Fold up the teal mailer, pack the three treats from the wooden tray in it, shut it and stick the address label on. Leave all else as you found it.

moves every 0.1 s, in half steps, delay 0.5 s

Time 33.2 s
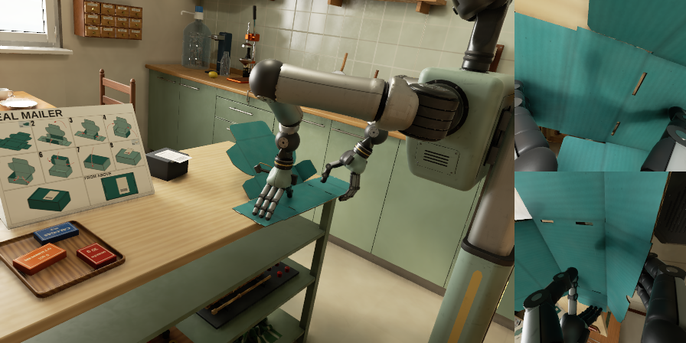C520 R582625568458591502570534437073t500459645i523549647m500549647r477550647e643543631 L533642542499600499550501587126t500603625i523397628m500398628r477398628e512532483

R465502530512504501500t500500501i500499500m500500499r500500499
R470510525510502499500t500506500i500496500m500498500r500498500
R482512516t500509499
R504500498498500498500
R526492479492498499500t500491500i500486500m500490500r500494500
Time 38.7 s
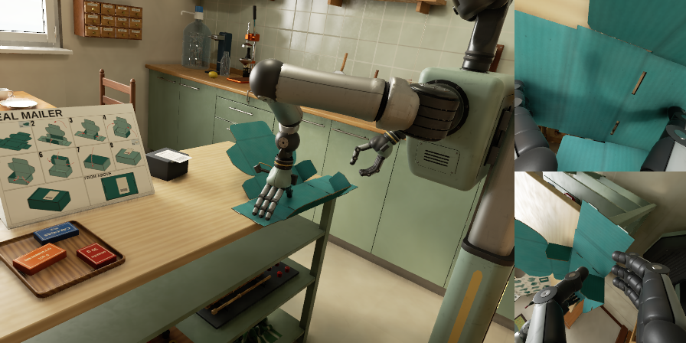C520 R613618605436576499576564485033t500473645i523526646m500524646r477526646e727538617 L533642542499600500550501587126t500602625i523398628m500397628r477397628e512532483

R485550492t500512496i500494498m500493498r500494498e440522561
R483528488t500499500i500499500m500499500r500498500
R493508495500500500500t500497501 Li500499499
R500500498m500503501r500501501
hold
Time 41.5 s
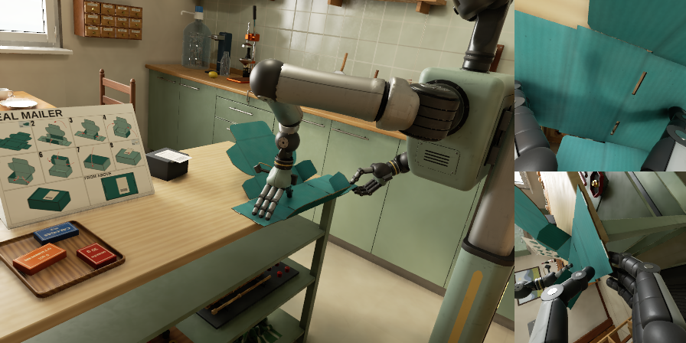C520 R612637606415551487550586511014t500483644i523516646m500515647r477515647e723542619 L533642542499600499550501587126t500603625i523396627m500398629r477398628e512532483

R475432474536482458500t500504500i500501500r500496500 Li500502501
R471434471529478455500t500501499i500499499m500499499r500499499
R465442470521476456500t500506497i500495498m500495498r500497498e377500575
R462450468518478456500t500513493i500491496m500491496r500494496e337494579 Li500500499
R460454462520484458500t500518489i500488495m500488495r500491495e305476573 Li500499499
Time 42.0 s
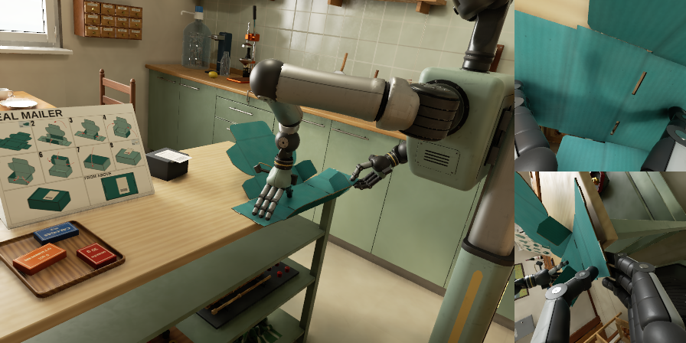C520 R610631605422561488558578523006t500489645i523511647m500513646r477508647e727540616 L533642542499600499550501587126t500602625i523397628m500398629r477398628e512532483

R458456460524488461500t500516491r500493497e284454549 Le506508519
R457462458527490465500m500489496e279434517
R457470456529492469500e285414486
R457478452529494471500i500489496e290404454
R459486454529496471500e309414427 Li500498499
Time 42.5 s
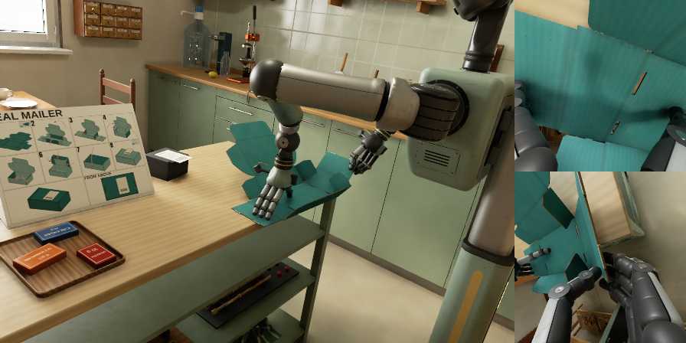C520 R603615597453588493574544551000t500494643i523508646m500511646r477503645e704538630 L533642542499600499550501587126t500603625i523399629m500398629r477398628e512532483

R464494460529494467500e327422401 Li500498498
R468500465530494461500e343426380
R491520489530496457500e373446379 Li500501500
R516546518529498455500e398470386
R525562528526498461500e413498397
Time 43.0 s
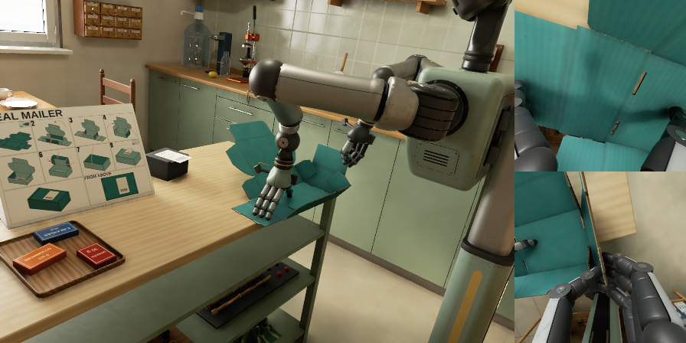C520 R593607587481597513577506564000t500496642i523508645m500511646r477496642e649520632 L533642542499600499549501587126t500603625i523398629m500398629r477398628e512532483

R516564516521498470500t500512493e422522406 Lm500498499
R507542509t500506497i500495498m500495498e456514440 Li500498499
R505516506496500500500t500500499i500499500m500499500e502490496 Li500498498
R511504509483498512500t500498501i500499500m500499500r500501500e536470532 Lm500502501
R516496514478498516500e558460556 Lr500499499
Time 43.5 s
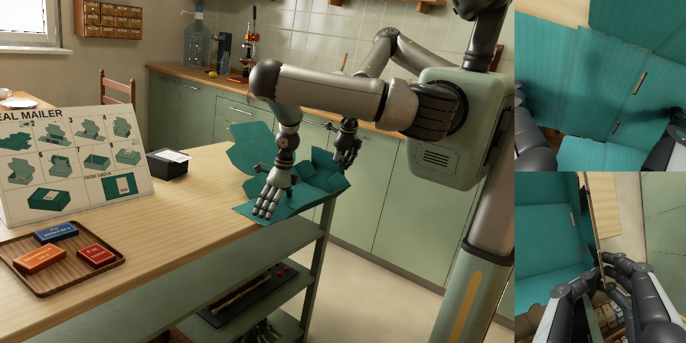C520 R590610583515590541569461561000t500496642i523509646m500512646r477496642e611503602 L533642542498600499549501587126t500603625i523399629m500398629r477398629e512532484

R516488514474500519500t500499500e576464571 Lt500491507i500499499
R515484512474500519500i500498499
R513484511474500521500t500496500i500502499m500502499r500504500
R513484511474500519500t500495501i500499499m500500499r500505502
R511486509480498516500t500493501i500503499m500503499r500508502 Lm500501500
